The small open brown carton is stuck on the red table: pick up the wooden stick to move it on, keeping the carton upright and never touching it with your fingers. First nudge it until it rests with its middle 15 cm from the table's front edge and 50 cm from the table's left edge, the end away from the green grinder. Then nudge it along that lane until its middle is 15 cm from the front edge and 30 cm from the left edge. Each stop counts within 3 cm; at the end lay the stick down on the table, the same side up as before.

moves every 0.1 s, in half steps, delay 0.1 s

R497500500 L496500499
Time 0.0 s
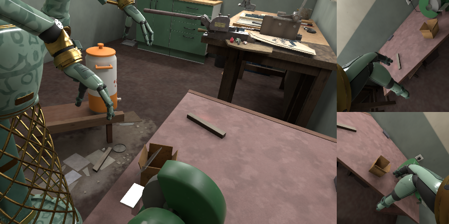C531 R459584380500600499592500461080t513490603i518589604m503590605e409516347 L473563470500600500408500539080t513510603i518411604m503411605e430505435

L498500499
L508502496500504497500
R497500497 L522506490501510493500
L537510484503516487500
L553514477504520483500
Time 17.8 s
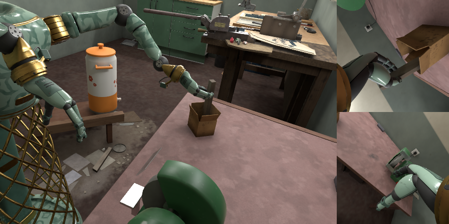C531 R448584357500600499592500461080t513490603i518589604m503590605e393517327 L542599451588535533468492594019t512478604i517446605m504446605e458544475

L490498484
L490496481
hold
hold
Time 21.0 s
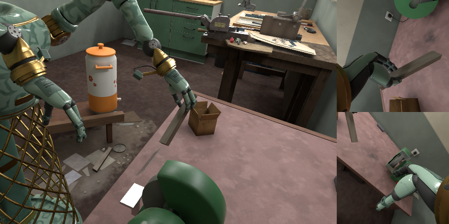C531 R448584357500600499592500461080t513490603i518589604m503590605e393517328 L517596413530595510430514570019t512478604i517446605m504446605e454521449

L486546480476486525500
L487546481476486525500
L486546483474486525500
L486546486474486525500
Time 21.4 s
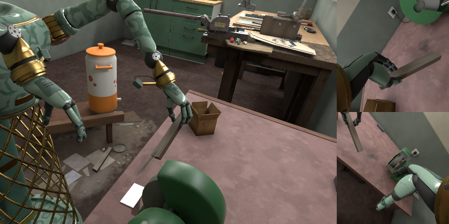C531 R448584357500600499592500461080t513490603i518589604m503590605e393517328 L514606407511599495420512559019t512478604i517446605m504446605e459529450

L488546487475486523500
L490546487475486523500
L489546488478486523500
L489542491480488520500
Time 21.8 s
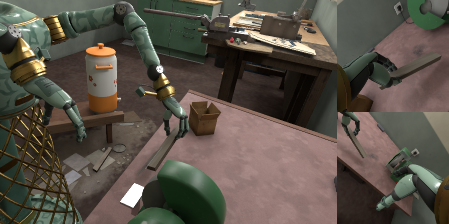C531 R448584357500600499592500461080t513490603i518589604m503590605e393517328 L512617403494597476412507548019t512478604i517446605m504446605e463540454

L489536491483490517500
L492536494488494511500
L493540496492496506500
L496538499
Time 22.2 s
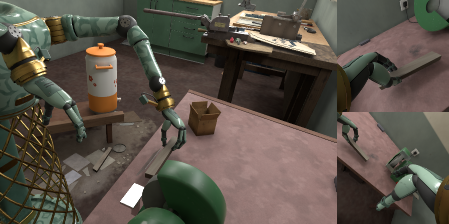C531 R448584357500600499592500461080t513490603i518589604m503590605e393517328 L510624401485592464409501541019t512478604i517446605m504446605e465550455

L497528500499498502500
L496514499
L494504500
L496500502
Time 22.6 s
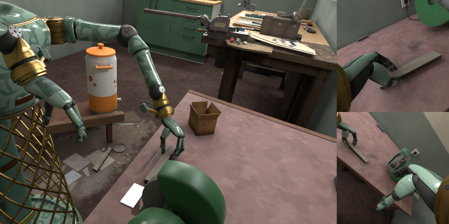C531 R448584357500600499592500461080t513490603i518589604m503590605e393517328 L510632400483590461408500539019t512478604i517446605m504446605e465556455

hold
Lt503484495i500512495m500505498
Lt501494499i500505499m500502500
L496496499t500501500i500499500m500499500
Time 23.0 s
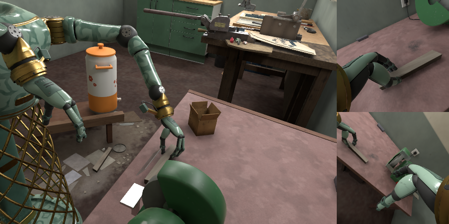C531 R448584357500600499592500461080t513490603i518589604m503590605e393517328 L510632401483591461408500539019t513478604i518446605m504446605e465556455

Lt500502500i499498500m500498500
L497494500t500503500i500497500m500497500
L496482502t500503500i500496500m500496500
L493466502t500510500i500488500m500489500
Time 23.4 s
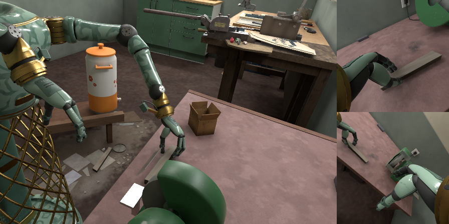C531 R448584357500600499592500461080t513490603i518589604m503590605e393517328 L510631400483591461408500539025t512481604i517443605m504443605e465556455

L486444504t500517500i500481500m500483500
L478426507t500519500i500480500m500481500
L463418516m500486500
L451418524
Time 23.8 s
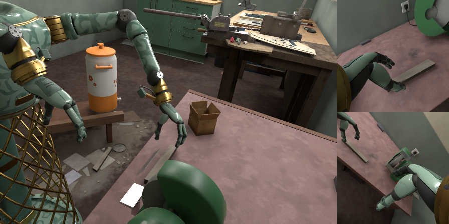C531 R448584357500600499592500461080t513490603i518589604m503590605e393517328 L508620401483591461408500539057t512496605i518425606m504427605e464545458

L447428526
L449438523
L460454519
L471468512
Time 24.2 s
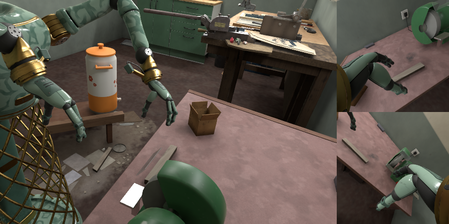C531 R448584357500600499592500461080t513490603i518589604m503590605e393517328 L496602407484591461408500539070t512503604i518420606m504420605e456529465

L482484506
hold
L497500500
hold
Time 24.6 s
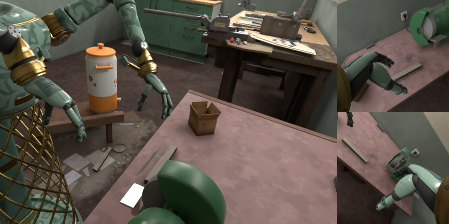C531 R448584357500600499592500461080t513490603i518589604m503590605e393517328 L494599408483591461408500539070t512503604i518420606m504420605e453525467

hold
hold
L497498497
L495498496
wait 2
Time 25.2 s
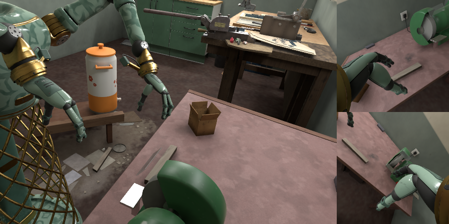C531 R448584357500600499592500461080t513490603i518589604m503590605e393517328 L494599408483591461408500539070t512503604i518420606m504420605e453524467

hold
hold
hold
hold
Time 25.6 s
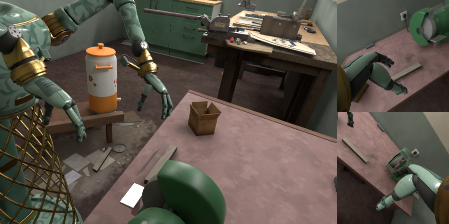C531 R448584357500600499592500461080t513490603i518589604m503590605e393517328 L494599408483591461408500539070t512503604i518420606m504420605e453524467

hold
hold
hold
hold
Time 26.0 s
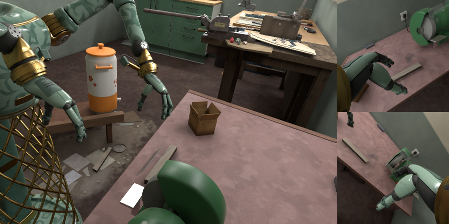C531 R448584357500600499592500461080t513490603i518589604m503590605e393517328 L494599408483591461408500539070t512503604i518420606m504420605e453524467

done
